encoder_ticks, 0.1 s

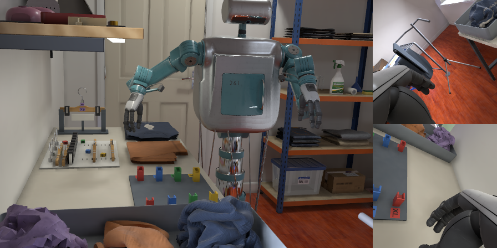R joints -36 44 45 134 42 -83 40, 286 -490 182, -5 8 -100, 82 -57 -8, 30, tips 15 24 124, 24 69 126, 6 69 125. L joints 47 4 -24 103 7 -106 26, 545 118 266, 0 0 -100, -100 0 0, 96, tips 15 12 123, 21 -106 124, 4 -106 125. Torso joints 374. Base. Camera 1902 -547 548, -96 16 -21, 15 99 4
1643,2547,2565,3574,2526,1099,2507,30,15,24,124,24,69,126,6,69,125,2587,2095,1770,3219,2122,838,2343,96,15,12,123,21,-106,124,4,-106,125,374,0,0,2048

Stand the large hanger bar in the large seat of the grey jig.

1581,2447,2641,3577,2503,1111,2487,27,15,25,124,24,67,126,6,67,125,2586,2096,1769,3219,2122,838,2343,96,15,12,123,21,-106,124,4,-106,125,374,0,0,2048
